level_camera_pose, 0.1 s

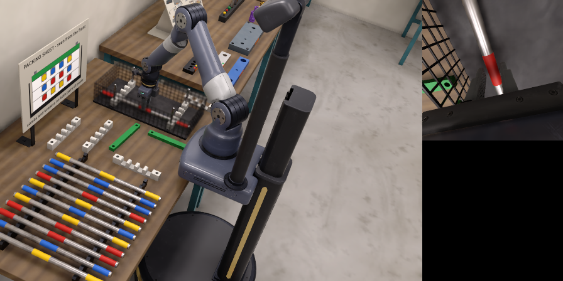R -27 1290 1690, -1 100 0, 35 0 94, 27. Base. Camera 2137, 14 64 76, 98 -21 0
R493823672499600500535500594027 B500500500

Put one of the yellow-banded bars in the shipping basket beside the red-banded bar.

R493812672
